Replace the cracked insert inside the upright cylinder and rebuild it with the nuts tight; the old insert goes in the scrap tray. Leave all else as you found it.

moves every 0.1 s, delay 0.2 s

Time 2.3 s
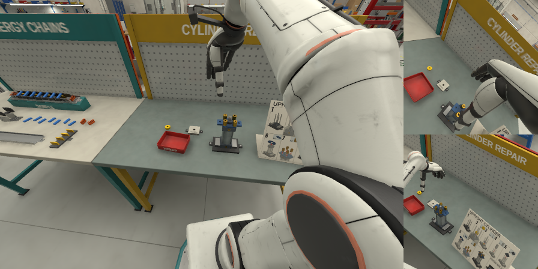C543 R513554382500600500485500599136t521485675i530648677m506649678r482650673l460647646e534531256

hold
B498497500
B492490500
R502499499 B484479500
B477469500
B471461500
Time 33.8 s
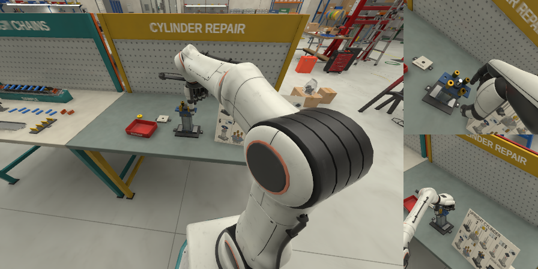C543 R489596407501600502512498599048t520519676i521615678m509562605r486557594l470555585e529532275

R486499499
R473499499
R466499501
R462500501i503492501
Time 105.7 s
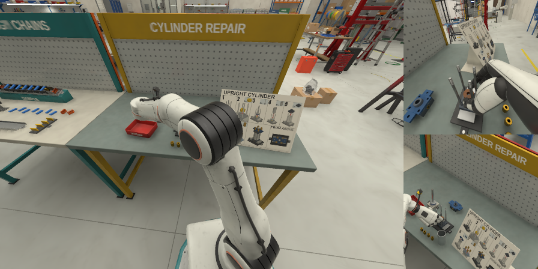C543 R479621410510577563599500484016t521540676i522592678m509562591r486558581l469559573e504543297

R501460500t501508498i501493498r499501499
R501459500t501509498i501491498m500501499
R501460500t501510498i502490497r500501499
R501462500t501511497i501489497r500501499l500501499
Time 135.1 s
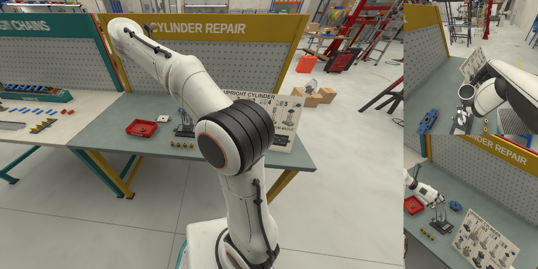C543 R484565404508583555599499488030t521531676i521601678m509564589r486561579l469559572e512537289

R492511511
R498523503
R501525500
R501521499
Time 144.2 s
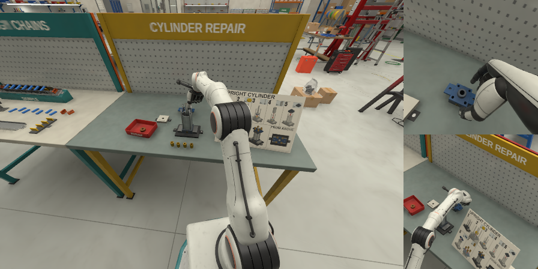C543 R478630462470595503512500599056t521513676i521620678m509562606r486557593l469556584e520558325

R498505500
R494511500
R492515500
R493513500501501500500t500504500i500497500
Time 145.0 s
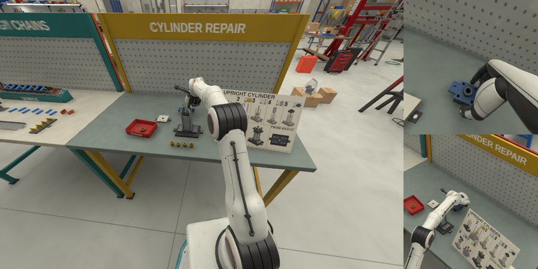C543 R474638463470595504513500599048t521519676i521614678m509562606r486557593l469556584e518559327

Rt501501500i501497500
Rt501516497i502483497m500500497r500501497l501500498
Rt503532493i504469492m500499495r500500496l501501496
Rt503540490i505462489r500500496
Rm500500495r500500496l501501496
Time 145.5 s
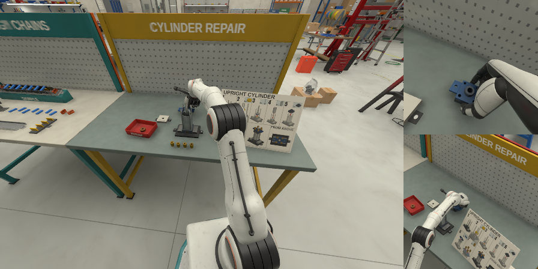C543 R473639463470595504513500599039t521524677i521607678m509562605r486557593l470556584e518560327

Rt503543489i505459488m500500495r500500496l501501497
Rr500501496l501501497
Rm501500496r500501496l500501497
Rm501500496r499501496l500500497
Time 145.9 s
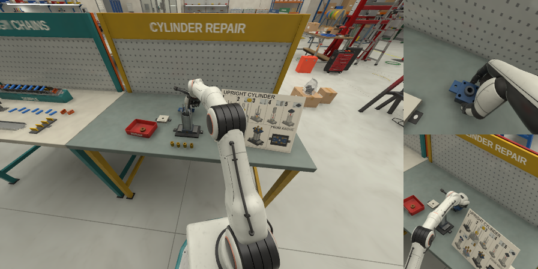C543 R473639463470595504513500599037t521526676i522606678m509561597r486557587l470557578e518560327

Rm500500496r499501496l500501497
Rm500501496r499501497l500501497
hold
Rt504542489m500502498r500502498l500501498
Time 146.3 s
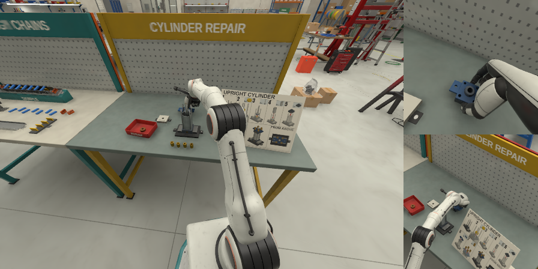C543 R473639463470595504513500599037t521526677i521606678m509561593r486558583l470558575e518560327

hold
hold
R501487498
R501476496m500501499r499501499
R502463488
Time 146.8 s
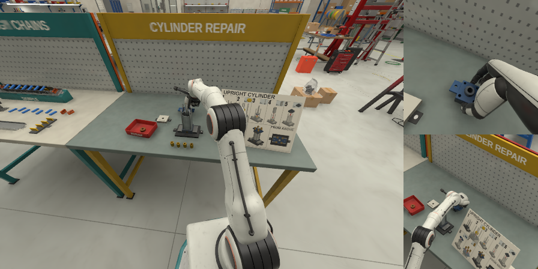C543 R473639463470595503513501599038t521525677i521606678m509563590r486560580l469560572e518560327

R504457478
R505453471
R505454468
R505456467
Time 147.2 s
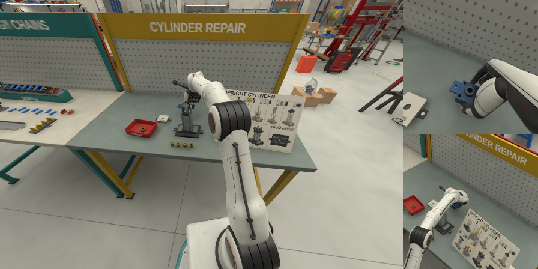C543 R474627458470595504513500599038t521525677i521606678m509564589r485561579l469560572e519554321

R506457467499499500500
R506457465
R506457464
R505457463499499500500
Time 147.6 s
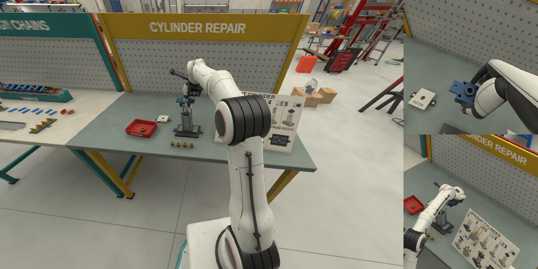C543 R476608444469595505513499599038t521525677i521606678m509564589r485561579l469560572e522543307

R506458463
R506459463
R506461463t505543488
R505466466
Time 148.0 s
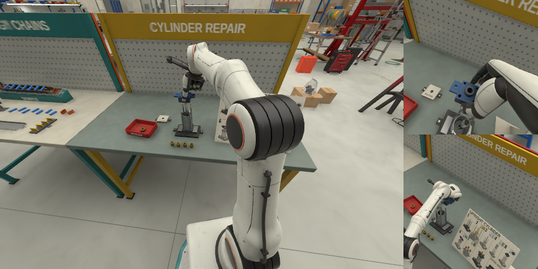C543 R477591429469595505513499599038t521525677i521605678m509564589r485561579l469560572e525536292

R504476471
R503493481
R503508489
R502518496499499500500
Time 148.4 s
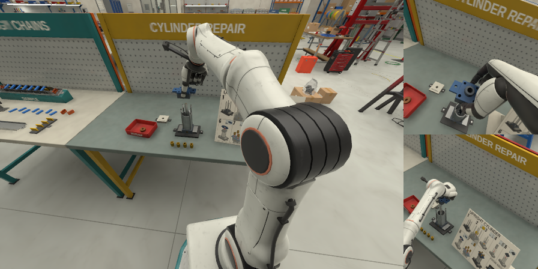C543 R479578415469595505513499599038t521526677i521606678m509564589r485561579l469560572e529533279

R502519499499499500500
R501511499
R501501499
hold
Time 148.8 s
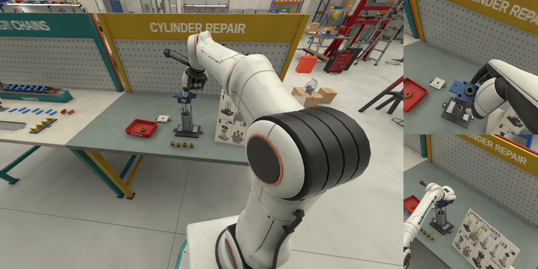C543 R479585412469595504512500599038t521526677i521606678m509564589r485561579l469560572e529532277

hold
hold
hold
hold
hold
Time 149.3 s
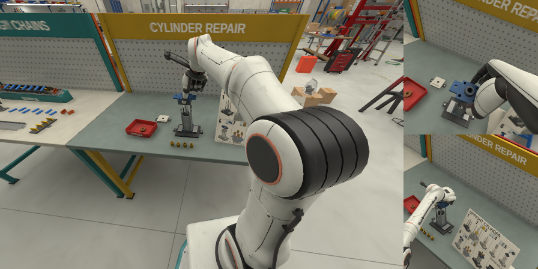C543 R479586412470595503512500599038t521526677i521606678m509564589r485561579l469560572e529532277

R501498498
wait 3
R502498498
R502500498499501500500
R502505498
R501511499
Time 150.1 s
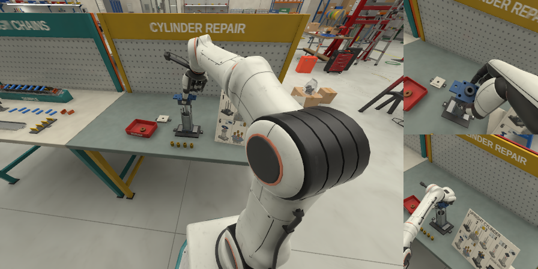C543 R479586412470595503512500599038t521526677i521606678m509564589r485561579l469560572e529532277

R501512499500500501500
R501510498
R501507498
R501506498t506542489r500501500
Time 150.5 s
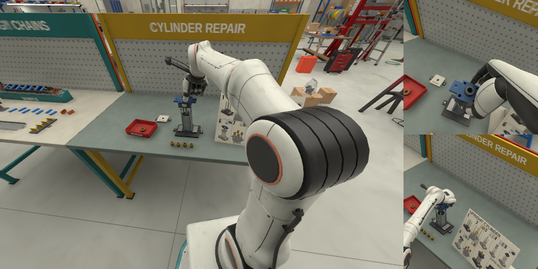C543 R479592412469595502512501599038t521526677i521606678m509564589r485561579l469560572e529532277

hold
hold
hold
hold
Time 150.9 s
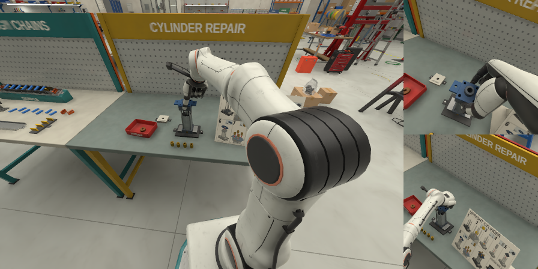C543 R479595412469595503512501599038t521526677i521606678m509564589r486561579l469560572e529532277

hold
R501503499
R501509499
R501512498
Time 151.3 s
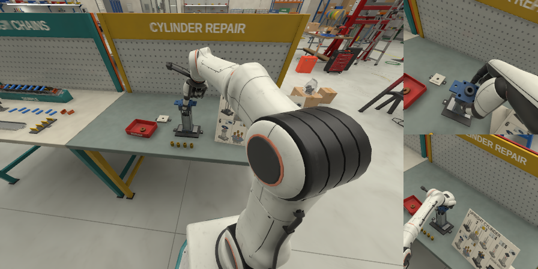C543 R479595412469595503512501599038t522526677i521606678m509564589r486561579l469560572e529532277

R501511498
R501511498
R501512499t504532493i504468493
R501510499t501511499i501489499
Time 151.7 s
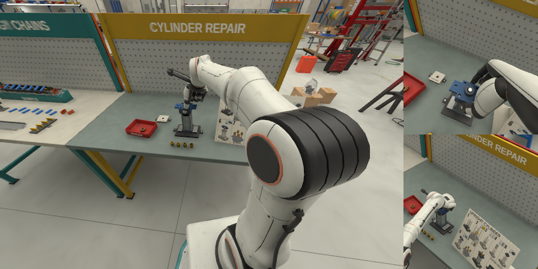C543 R479601412469595503512501599038t522526677i521606678m509564589r486561579l469560572e529532277

R501506499t500499500i500501500
R501501498t500499500i500501500
Rt500499500i500502500
R501500499t500498500i500501500
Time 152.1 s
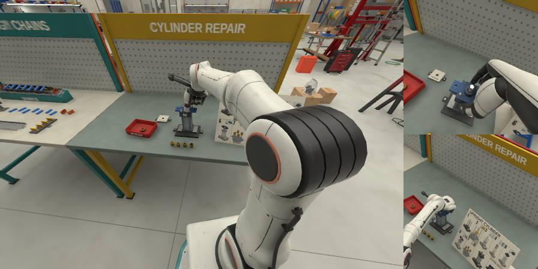C543 R479605412469595503512501599041t521524677i521609678m509564589r486561579l469560572e529532277

Rt500494500i500504500m500499503r500499502l500499502
Rt500490499i500511499m500499508r500500505
Rt500490500i500512500m500499508r500498505l501497507
Ri500506500m500500509r500497509l502496506
Rt500498500i500501500m500500508l501498507
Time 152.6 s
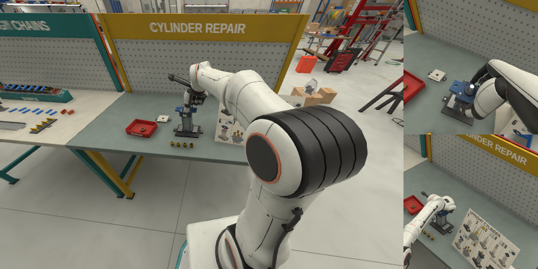C543 R479605412469595503512501599049t521519677i521614678m509563592r486560582l468559574e529532277

R502497499m500499507r500501505l501499506
R506489498r500500503l500501504
R511479497m500499502r500500503l501500503
R518470494500500499500r500499502
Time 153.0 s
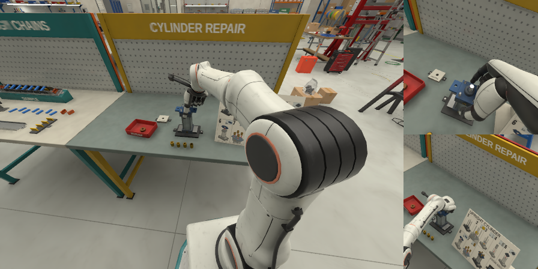C543 R480605412469595503512501599057t521513677i521620678m509562603r486558590l469556582e529532277

R524466489500500497500t500503500i500497500r500499502
R527470480500500495500t501509500i501492500m500500499r500499500l500500499
R528479471501500493500t500503500i500498500m500500501r500500501l500500499
R524497464501500491500t500502500i500497500
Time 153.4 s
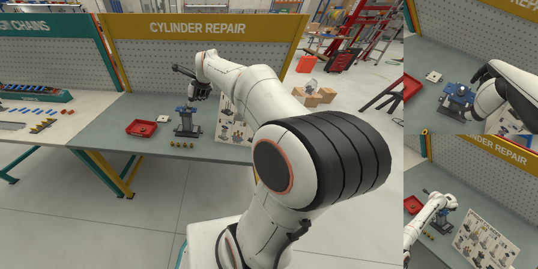C543 R487594409471596503513501599056t521513676i521620678m509561605r486557593l470556585e531532273

R518514461500500489500t500511499i501488499m500500498r500501498l500500498
R510528463500499489500t500501500i500498500m500501500r499500500l500500501
R504535467500499490500t500506500i500495500m500500499r500500499l501500500
R499541471499500491500t499499501i499502501m500500502r500500501l501500502
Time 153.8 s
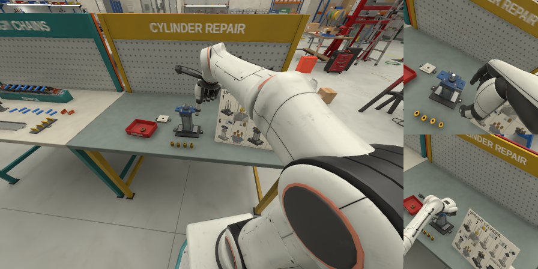C543 R497591395482598505513497599046t522520676i522612678m509561605r486557594l470556584e535531258

R495543475499500493500t500502500i500498500
R491546480499500494500t500503500i500496500m499500500l501500500
R489544485500500495500t500501500i500499500l501500500
R486544489500500496500l500499500
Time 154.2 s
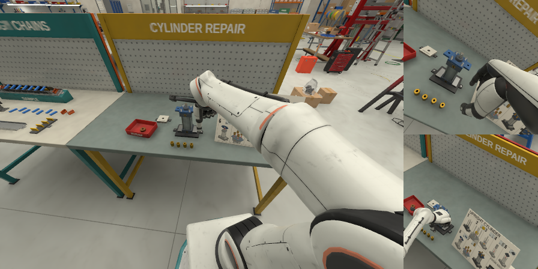C543 R498609382495600506512495599040t521524677i521609678m509562606r486557594l470555585e539532249

R485540493l499500500
R486532497m500500501
R490522499500500500500
R495511499l501500500
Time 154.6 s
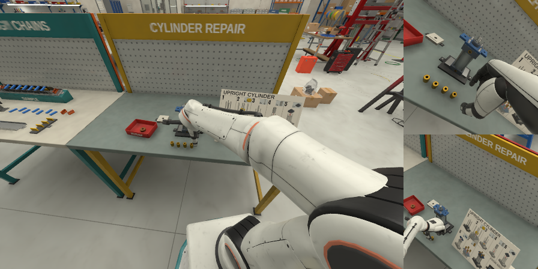C543 R492628377501600506512494599039t521525677i522608678m508562605r486557594l470555585e539532253

hold
hold
hold
hold
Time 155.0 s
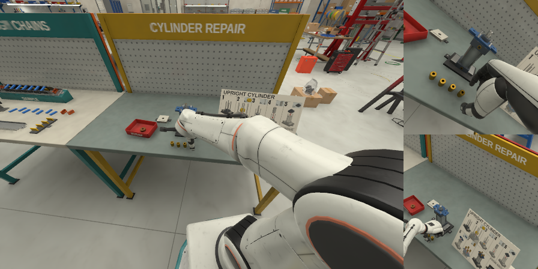C543 R490634377502600506512494599039t521525677i522608678m508562606r486557594l470555585e537531257

hold
hold
R501500501
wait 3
R497506501t500507500i500494500
